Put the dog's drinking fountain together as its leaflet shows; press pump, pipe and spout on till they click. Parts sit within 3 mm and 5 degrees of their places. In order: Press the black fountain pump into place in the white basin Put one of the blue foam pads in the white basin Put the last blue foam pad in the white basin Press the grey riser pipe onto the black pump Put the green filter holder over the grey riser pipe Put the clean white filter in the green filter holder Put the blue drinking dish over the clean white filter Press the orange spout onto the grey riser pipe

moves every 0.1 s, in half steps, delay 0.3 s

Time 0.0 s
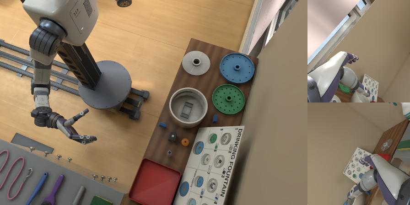C569 R431725312595488528529505404096t515488623i521606624m504606625r487607622l472604602e342778379 L520705474493495400409542504096t515512623i521394624m504394625r487393622l472396602e447781531

hold
B503500495
B509500483
B518500467
B526500452
B532501440
B536502433
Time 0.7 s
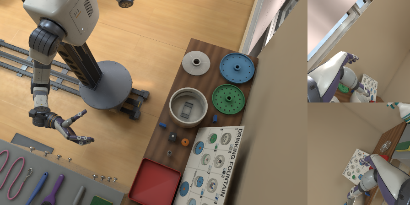C569 R428725310596488525526504403096t515488623i521606624m504606625r487607622l472604602e342778379 L522705469490495401410543507096t515512623i521394624m504394625r487393622l472396602e450781529

B536504432
B533506434
B529507442
B523506453
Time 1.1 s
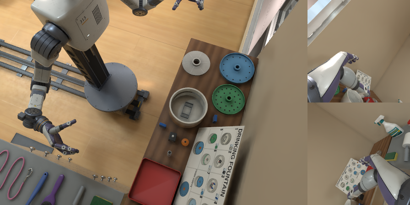C569 R414725299599488507508505400096t515488623i521606624m504606625r487607622l472604602e341778383 L536705438472495404413542524096t515512623i521394624m504394625r487393622l472396602e474781513

B516505466
B507503484
hold
hold
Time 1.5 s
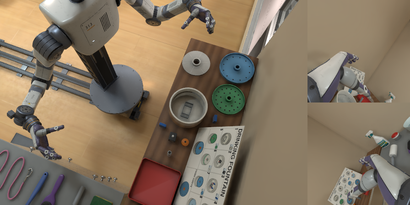C569 R401725294599489491491505400096t515488623i521606624m504606625r487607622l472604602e343778389 L544705411456495410418542538096t515512623i521394624m504394625r487393622l472396602e496781493

hold
hold
hold
hold
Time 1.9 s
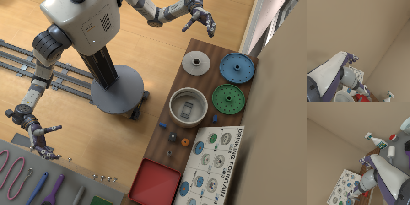C569 R399725294599488490490505401096t515488623i521606624m504606625r487607622l472604602e343778390 L543705409455495411418542539096t515512623i521394624m504394625r487393622l472396602e499781490

hold
hold
hold
hold
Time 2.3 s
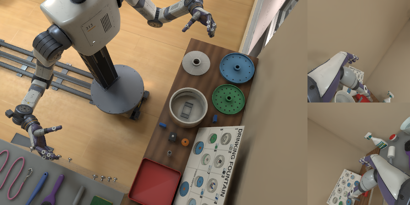C569 R399725294599488490490505401096t515488623i521606624m504606625r487607622l472604602e343778390 L544705409455495411418542539096t515512623i521394624m504394625r487393622l472396602e499781490

Rm500497500
Ri498500500m500480498r500487501l500497502
Ri496500500m501453483r500460494l502476507
Ri495500500m502445459r502439468l506444494
Rm502462454r503450451l507440465
Ri498500500m501485468r502476457l504463454
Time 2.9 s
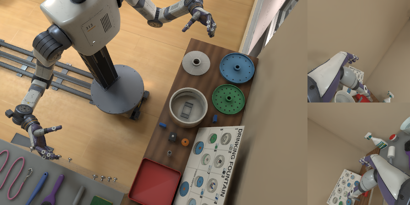C569 R399725294599488489490505401096t515488623i520606624m504592624r487598622l472602604e343778390 L544705409455495411418542539096t515512623i521394624m504394625r487393622l472396602e499781490

Rr501495479l501491465
hold
Rr500501495l501501495
R500498500
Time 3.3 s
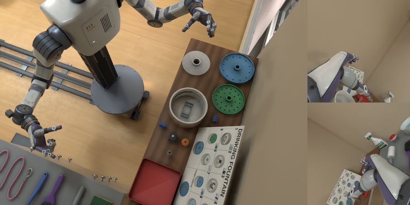C569 R399725294599488489490505401071t515488623i516605624m506544576r490539573l478538568e343778390 L544705409455495411418542539096t515512623i521394624m504394625r487393622l472396602e499781490

R504492498499498494500r500500498
R508482496499496484500r500500498e509504491
R512472494500496476500r500500499e511506488
R513460492500494468500e513506482
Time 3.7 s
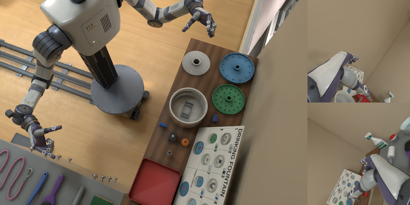C569 R399725294599488489490505401072t515488623i515606624m506543575r490540568l479539560e343778390 L544705409455495411418542539096t515512623i521394624m504394625r487393622l472396602e499781490

R513450489500492458500e520508475
R510442485503490448500e525510471
R508436479506488440500e530512465
R502432472510486434500e535510458
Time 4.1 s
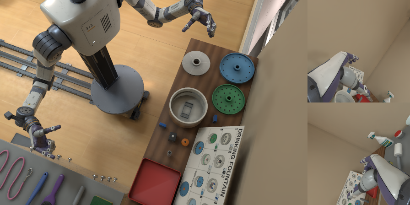C569 R401719293596473493494505400072t515488623i515606624m506543575r490540566l479539560e345779388 L544705409455495411418542539096t515512623i521394624m504394625r487393622l472396602e499781490

R495434465515486427500e538510456
R490440456521484422500e544508452
R488452445526482418500e544506448
R491466433535478417500e549502444
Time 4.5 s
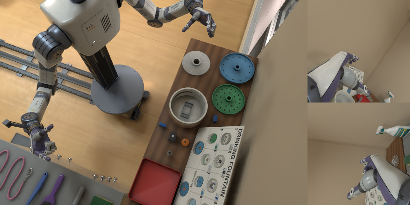C569 R402704289578437499505509401072t515488623i515606624m506543575r490540566l479539560e351781380 L544705409455495411418542539096t515512623i521394624m504394625r487393622l472396602e499781490

R512488425549464407500e560502447
R549510427561444394500e576502451
R596530431572428384500e591500452
R641544443579420389500e595494452
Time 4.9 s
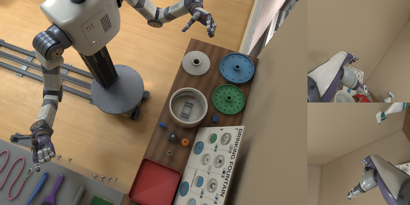C569 R397692275524404488530519407072t515488623i515606624m506543575r490540566l479539560e363783367 L544705409455495411418542539096t515512623i521394624m504394625r487393622l472396602e499781490

R682548465584414395500e598486452
R722546495591410403500e599478450
R739544530592414418500e600470453
R712548547588438445500e593468466
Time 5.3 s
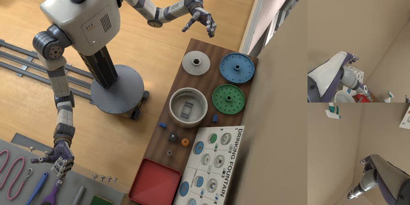C569 R412698261472421446579513440072t515488623i515606624m506543575r490540566l479539560e378783359 L544705409455495411418542539096t515512623i521394624m504394625r487393622l472396602e499781490

R677554555585460467500e592466474
R653550567580472481500e590462480
R640542582574478489500e588460484
R627530598568480494500e587454488
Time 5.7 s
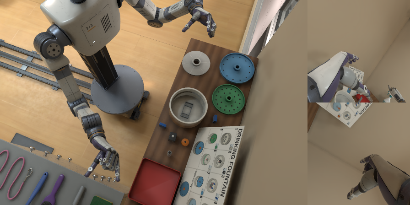C569 R458710262487487402597480489072t515488623i515606624m506543575r490540566l479539560e399778351 L544705409455495411418542539096t515512623i521394624m504394625r487393622l472396602e499781490

R610520608562486500500e582452492
R594512613557490506500e578448494
R583522598557490506500e561450490
R577548567562490502500e534456480
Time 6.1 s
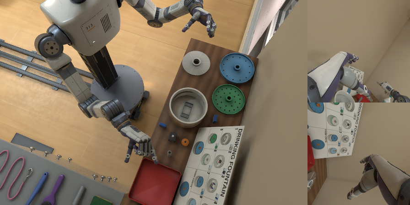C569 R492722281505544410596474493072t515488623i515606624m506543575r490540566l479539560e422767347 L544705409455495411418542539096t515512623i521394624m504394625r487393622l472396602e499781490

R571572541566494500500e515462472
R558574526565500502500e506468470
R543566526561504504500e504470473
R531552525554506504500e503474478
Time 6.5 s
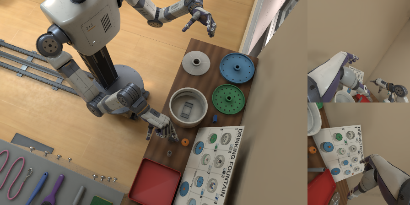C569 R508729299509573432598480491072t515488623i515606624m506543575r490540566l479539560e430759345 L544705409455495411418542539096t515512623i521394624m504394625r487393622l472396602e499781490

R522546521549510503500e501476481
R514536515543510506500e502480484
R509528511535510505500e502482487
R507520510527508504500e500488490
